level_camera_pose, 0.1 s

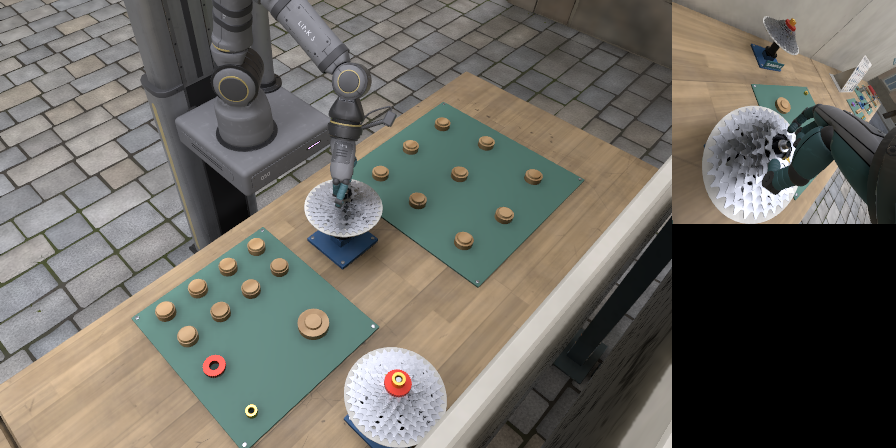R 22 747 707, 2 100 7, -26 7 -96, 30, tips 13 12 91, 13 70 91, 5 38 56. Base. Camera 892, 1 77 64, 100 -1 0
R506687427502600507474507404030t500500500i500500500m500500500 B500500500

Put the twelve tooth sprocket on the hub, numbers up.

R506687427503600509475509404014t500503499i500496500
